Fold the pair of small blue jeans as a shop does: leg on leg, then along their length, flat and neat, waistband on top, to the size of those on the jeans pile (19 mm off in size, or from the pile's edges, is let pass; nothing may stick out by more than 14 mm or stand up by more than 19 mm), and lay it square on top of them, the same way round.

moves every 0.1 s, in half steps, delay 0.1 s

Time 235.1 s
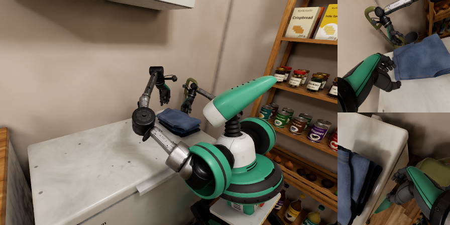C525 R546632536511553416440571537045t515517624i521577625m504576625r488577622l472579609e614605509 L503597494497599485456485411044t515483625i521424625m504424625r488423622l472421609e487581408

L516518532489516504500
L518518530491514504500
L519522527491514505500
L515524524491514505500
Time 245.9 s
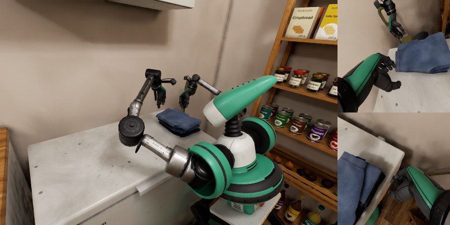C525 R539616536505580440432547556017t515532624i521562625m504565625r488565622l472568609e619596509 L497594481500600498474498403045t515483625i521423626m504423625r487423622l472421609e474583386

R475476490525500504500
R474482488524500502500
R474486486524502502500m500501500
R473490485522502502500t500499500
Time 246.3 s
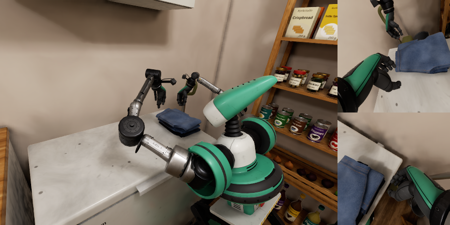C525 R533612534504589455432536564020t515530625i521565625m504564625r488565622l472568609e620594508 L496594481500600498474498403045t515483625i521423626m504423625r487423622l472421609e474583386

R475496484522502502500
R474500482522502502500
R474500482522504502500
R473500480520504501500
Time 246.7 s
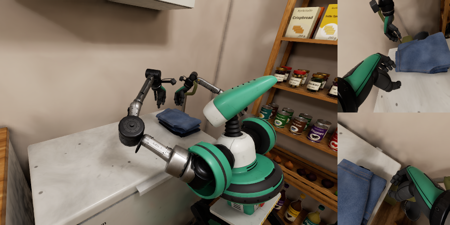C525 R528612532502595469433524570021t515529625i521565625m504565625r488565622l472568609e620593508 L496594481500600498474498403045t515483625i521423626m504423625r487423622l472421609e474583386

R473502480518504502500
R476504481516504503500
R478506482516504503500
R481506484513502501500
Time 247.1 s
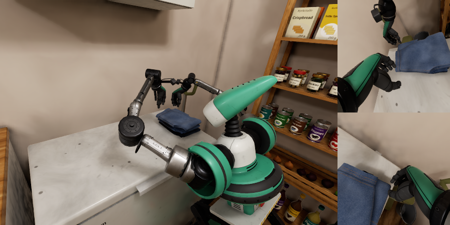C525 R522613528500598481435514574021t515529625i521565625m504565625r488565622l472568609e618592508 L496594481500600498474498403045t515483625i521423626m504423625r487423622l472421609e474583386

R484506485511502500500e495492498
R488502492506502500500 Le500496496
R496500495
hold
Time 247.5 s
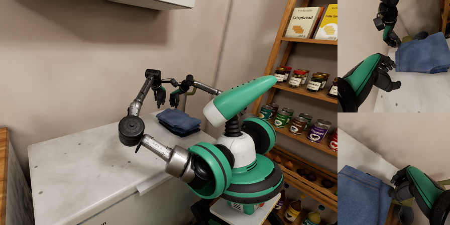C525 R520614526500599486435510576021t515529625i521565625m504565625r488565622l472568609e617590507 L496594481501600498474498403045t515483625i521423626m504423625r487423622l472421609e474583386

hold
hold
hold
R500500500
R500506500
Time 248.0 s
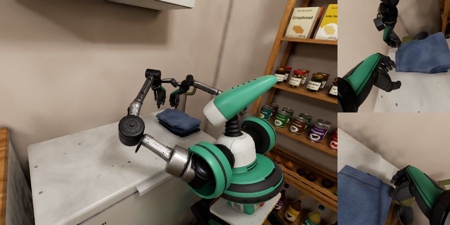C525 R520614526500599486436510576021t515529625i521565625m504565625r488565622l472568609e617591507 L496594481501600498474498403045t515483625i521423626m504423625r487423622l472421609e474583386

R500510500
R500512500
R500510500
R502510499
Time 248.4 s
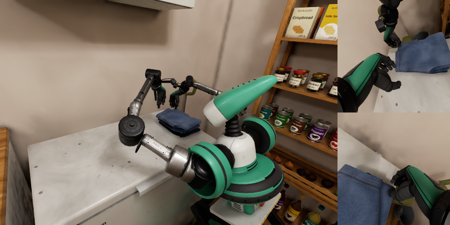C525 R520616527500599486436511576021t515529625i521565625m504565625r488565622l472568609e618592507 L496594481500600498474498403045t515483625i521423626m504423625r487423622l472421609e474583386

R501510497
R499512498
R500512500
R500512500
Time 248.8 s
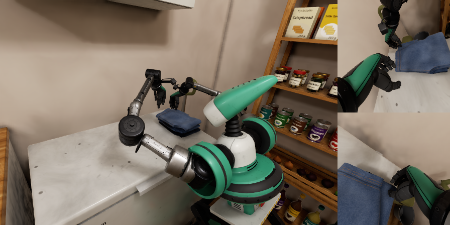C525 R520619526500599486435510576021t515529625i521565625m504565625r488565622l472568609e618593508 L496594481500600498474498403045t515483625i521423626m504423625r487423622l472421609e474583386

R500510500
R502510499
R502512499
R500514500
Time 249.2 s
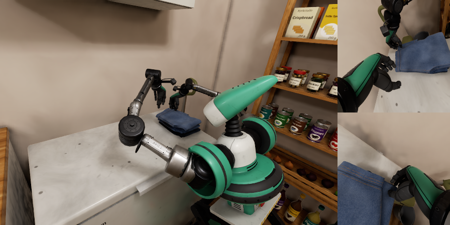C525 R520621526500599486436510576021t515529625i521565625m504565625r488565622l472568609e619593508 L496594481500600498474498403045t515483625i521423626m504423625r487423622l472421609e474583386

R500498500
Rt500499500
hold
hold
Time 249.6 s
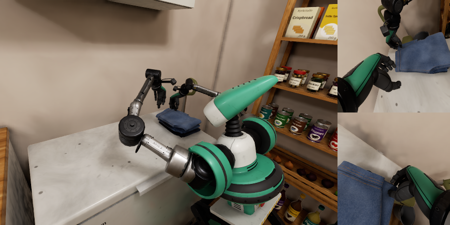C525 R520621526500599486436511576021t515529624i521565625m504565625r488565622l472568609e619593508 L496594481501600498474498403045t515483625i521423626m504423625r487423622l472421609e474583386

Rt499499500
hold
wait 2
Rt500502500i500497500m500498500r500497500l500497500
Rt500504500i500495500m500496500r500495500l500495500
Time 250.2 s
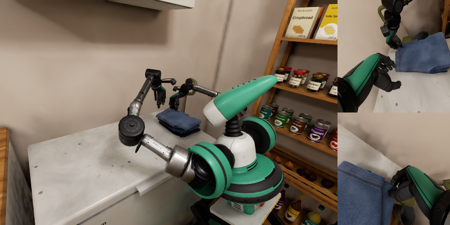C525 R520621526500599486436511576021t515529624i521565625m504565625r488565622l472567609e619593508 L496594481500600498474498403045t515483625i521423626m504423625r487423622l472421609e474583386

Rt500504500m500496500r500495500l500495500
R500502500t500505500i500495500m500495500r500495500l501495500
R500504500t500505500i500495500m500495500r500495500l501495500
R500506500t500506500i500495500m500495500r500495500l500495500
